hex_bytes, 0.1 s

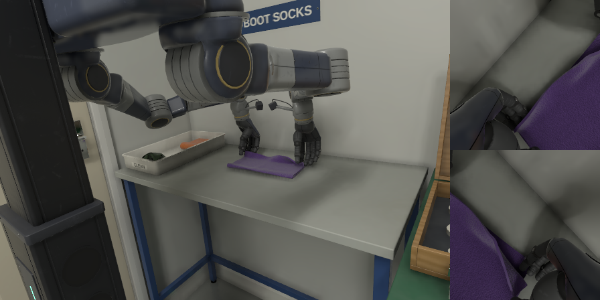R 216 354 950, -24 89 -38, 48 45 75, 39, tips 15 19 124, 21 73 126, 4 74 126, -13 72 122, -28 75 110. L 44 354 1092, -34 89 -30, -67 -45 -60, 39, tips 15 -19 124, 21 -73 126, 4 -73 126, -13 -73 122, -28 -77 110. Base. Camera 384, -3 29 96, 99 11 0

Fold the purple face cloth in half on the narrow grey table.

7F880F7F37AA7FE80188E8008008008008008008008008008008008008008008007FE7F27FB86280480186F800800800800800800800800800800800800800800800800800800
